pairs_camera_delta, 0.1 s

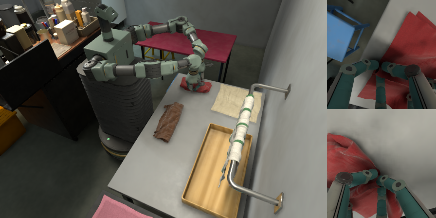R 196 -129 1445, 6 66 75, -99 12 -2, 16, tips 0 -17 144, -8 -4 142, -18 11 144. L 241 -209 1516, 3 71 71, 59 56 -58, 7, tips 0 9 144, 13 -7 144, -8 -7 144. Base. Camera 1769, -4 -68 -73

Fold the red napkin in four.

R: position x=+1 y=+1 z=+4 rotation rx=+1.0 ry=+0.2 rz=-0.2 grip=+1 thumb thumb_x=+0 thumb_y=+0 thumb_z=+0 index index_x=+1 index_y=-1 index_z=+0 middle middle_x=+0 middle_y=+0 middle_z=+0 | L: position x=-2 y=+3 z=+2 rotation rx=-0.9 ry=-0.4 rz=+0.5 grip=-7 thumb thumb_x=+0 thumb_y=-1 thumb_z=+0 index index_x=-3 index_y=+2 index_z=-1 middle middle_x=+1 middle_y=+3 middle_z=-1 | base forward=+0 left=+0 turn_left=+0.0
